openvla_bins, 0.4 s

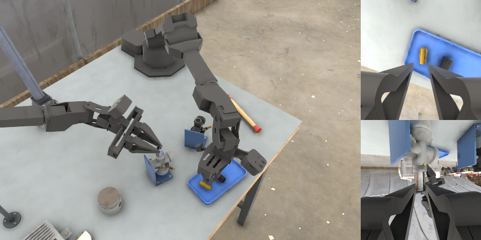R -60 71 764, 90 44 2, 34 -70 62, 15. L 84 158 786, -11 79 60, 54 -46 71, 25. Camera 748, -1 -66 -75

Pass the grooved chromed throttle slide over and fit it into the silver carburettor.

128 130 130 128 128 129 19 128 128 128 128 128 128 96
